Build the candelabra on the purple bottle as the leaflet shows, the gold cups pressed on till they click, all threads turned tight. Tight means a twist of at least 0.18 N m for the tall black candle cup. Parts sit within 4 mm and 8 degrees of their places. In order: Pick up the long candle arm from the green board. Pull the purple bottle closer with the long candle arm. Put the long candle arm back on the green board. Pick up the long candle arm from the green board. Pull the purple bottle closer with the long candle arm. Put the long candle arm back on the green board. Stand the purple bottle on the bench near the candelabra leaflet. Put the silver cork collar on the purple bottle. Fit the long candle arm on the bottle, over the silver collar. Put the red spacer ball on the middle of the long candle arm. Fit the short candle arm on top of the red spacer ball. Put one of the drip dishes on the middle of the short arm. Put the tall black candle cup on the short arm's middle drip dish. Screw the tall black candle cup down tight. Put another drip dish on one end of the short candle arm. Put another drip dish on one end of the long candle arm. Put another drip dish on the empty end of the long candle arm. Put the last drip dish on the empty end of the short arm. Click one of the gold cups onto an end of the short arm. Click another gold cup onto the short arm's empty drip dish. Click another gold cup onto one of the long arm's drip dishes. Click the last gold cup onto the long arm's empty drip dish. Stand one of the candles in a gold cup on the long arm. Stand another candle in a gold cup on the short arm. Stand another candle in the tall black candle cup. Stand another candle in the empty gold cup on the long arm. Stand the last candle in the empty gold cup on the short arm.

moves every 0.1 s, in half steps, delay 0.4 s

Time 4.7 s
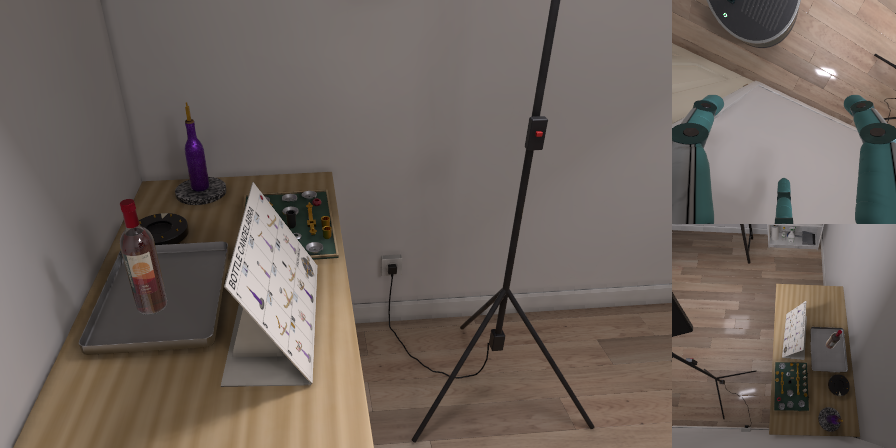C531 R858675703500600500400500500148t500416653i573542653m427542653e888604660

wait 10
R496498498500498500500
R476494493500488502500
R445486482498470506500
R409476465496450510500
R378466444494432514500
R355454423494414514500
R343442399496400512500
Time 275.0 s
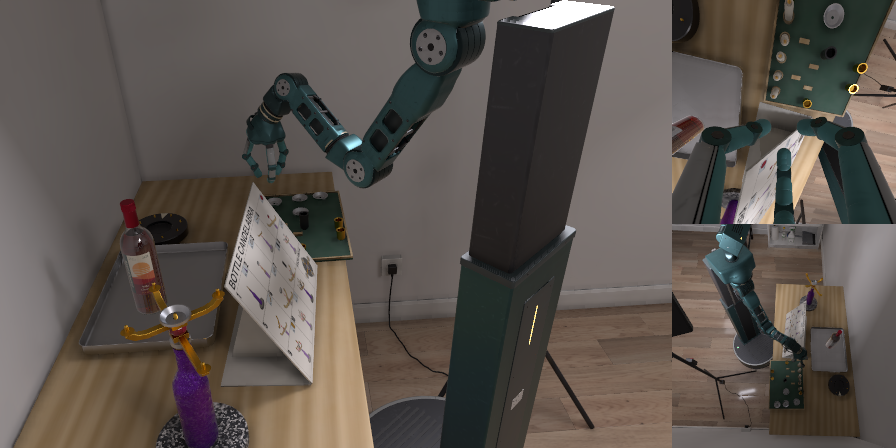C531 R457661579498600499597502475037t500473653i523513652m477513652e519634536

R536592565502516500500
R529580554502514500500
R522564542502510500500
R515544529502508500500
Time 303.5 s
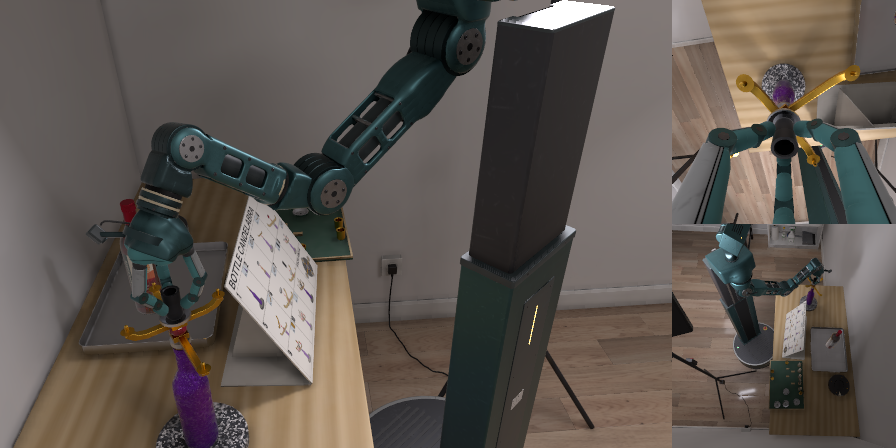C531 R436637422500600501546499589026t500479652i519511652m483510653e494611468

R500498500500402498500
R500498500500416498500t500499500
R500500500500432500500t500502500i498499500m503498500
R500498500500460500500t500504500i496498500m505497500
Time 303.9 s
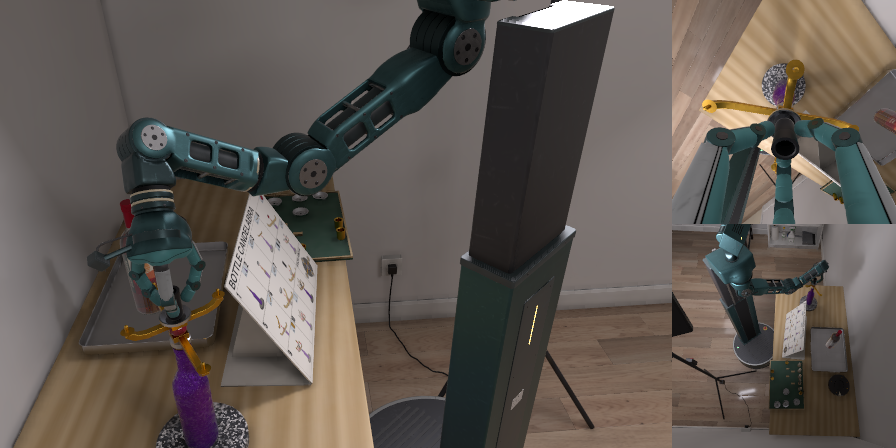C531 R437637422500600501466499594028t500478652i520512652m481511653e486602469

R502500500500488500500
Rt500504500i501500500m500500499
R500500500500512500500t500502499i496498498m505497497
R500500500500538500500t500505497i492495496m509495495
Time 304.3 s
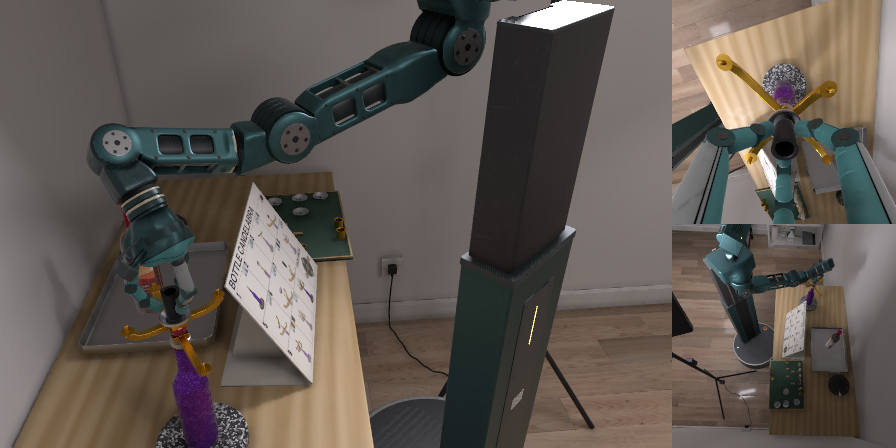C531 R436637421500600501421500562026t500479652i519511652m482511653e480585465

R500500500500566500500t500507496i488493494m513493494
R500500500500586500500i489494495
R500500500500600502500
R500500502500610502500
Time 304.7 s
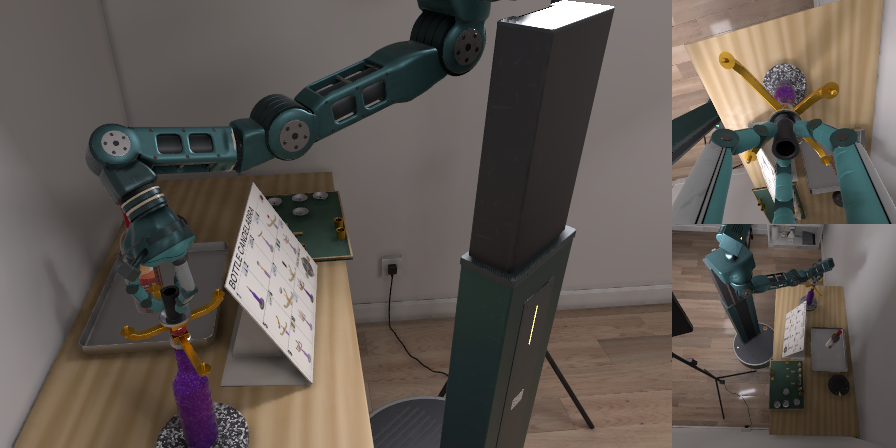C531 R436637421500600501424500565023t500481652i518511652m483510653e480584465

R502500502500614500500
R502500500500616500500m511494495
R502500502500616502500
R502498502500598502500
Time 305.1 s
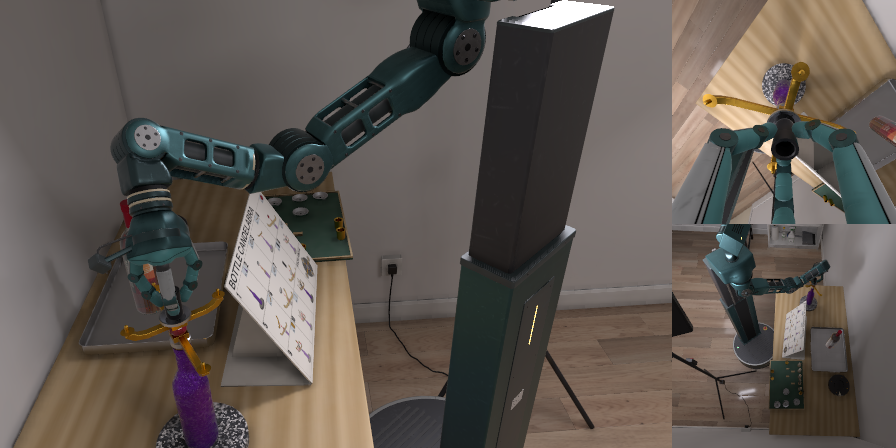C531 R436637421500600501477499597022t500482652i517510652m484509652e485600468

R502498500500556502500
hold
R502498502502502500500
Rt500506498i491495496m509495496
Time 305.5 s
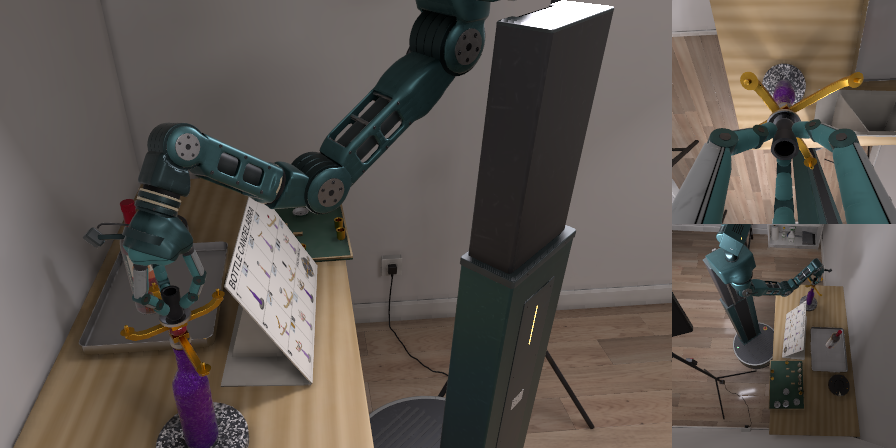C531 R436637421500600500555500583022t500482652i517510652m484509652e493611468

Rt500504499i495497498m506497498
R502500502500498500500t500501500i499500500m501499500
R502500504500480500500t500499500i501500500m499500500
R502500504500438500500t500499500i501501500m499501500
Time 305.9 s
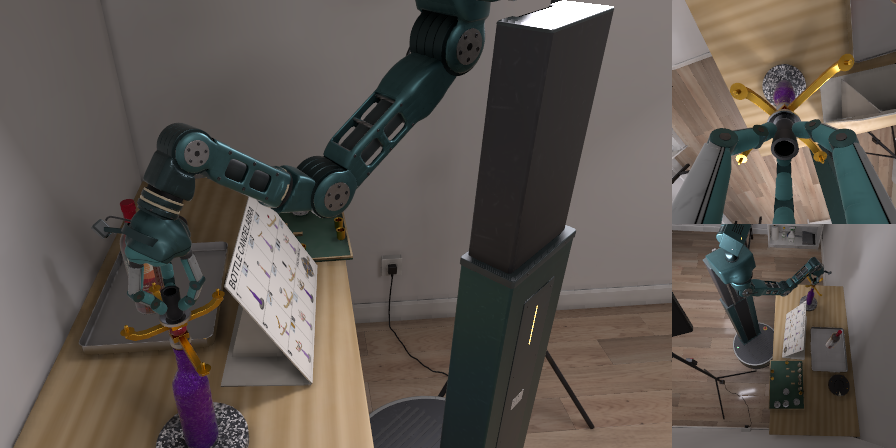C531 R436637421500600500568500574022t500482652i517510652m484509652e495612467

R502500502500402498500t500498499i502501499m498501499
R500500500500386498500t500500499
R498500500500384498500
R498498500498384498500i499500500
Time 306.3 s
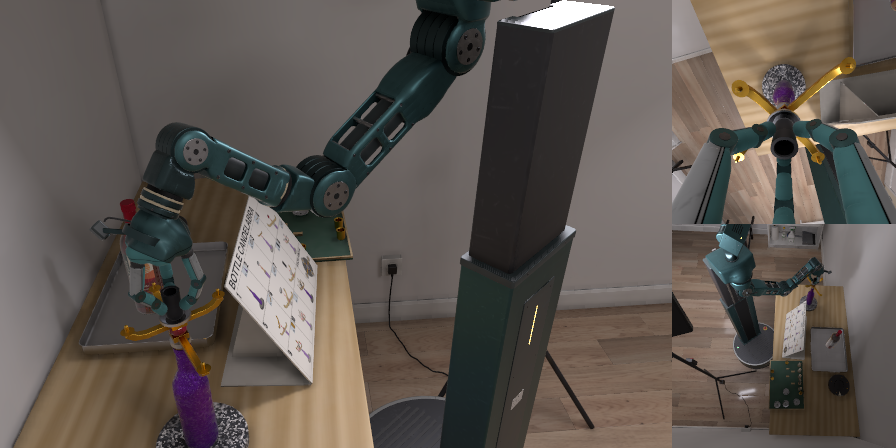C531 R436637422500600500559500580025t500479653i518511652m483510653e495612467

R500498500498388498500
R500498500498402500500
R500498500498416500500t500499500m499501500
R500500500500436498500t500503501i498499501m503498501
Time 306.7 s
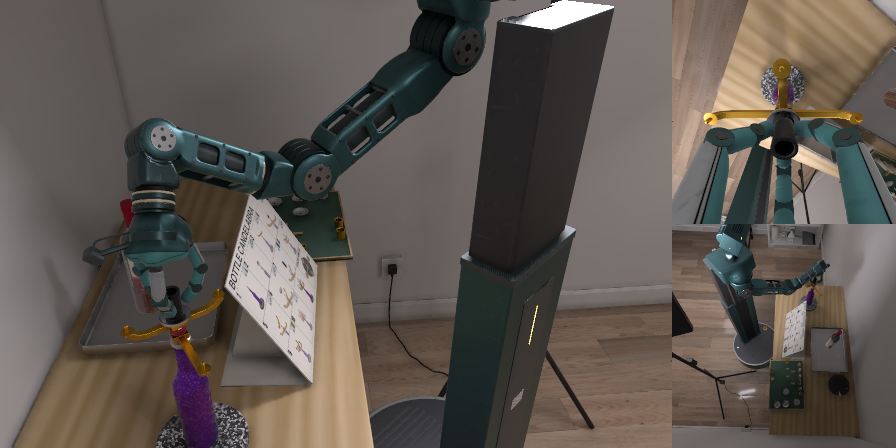C531 R436637422500600502484499599028t500478652i520512652m481511652e488605469

R502498500500466498500i497498501
Rt500504500i497498500m504498500
R500500500500502500500t500501499i499499499m501499499
R500502500500516500500t500504498i494497497m505497497
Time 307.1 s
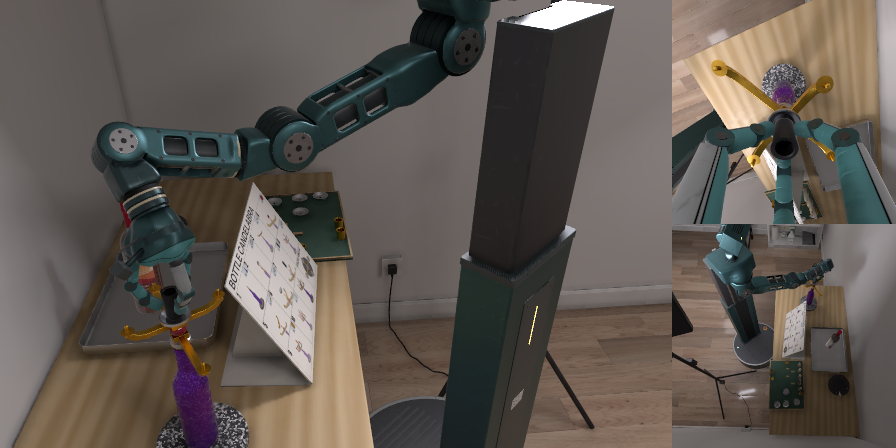C531 R436637422500600500426500567028t500478652i519511652m481511652e481589466

R500500500500546502500t500507497i490494495m509495495
R500500502500572502500i492495496m509495496
R500500502500592500500
R500500502500606500500
